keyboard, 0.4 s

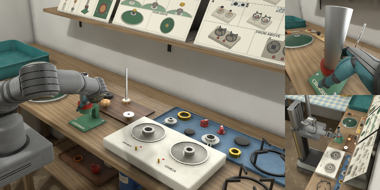R -226 585 1114, -57 79 23, 37 0 93, 74, tips 13 -4 104, 18 83 106, 4 83 105. Base. Camera 1499, 1 43 90, 100 -2 0

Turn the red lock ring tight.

> d20 s35 x1
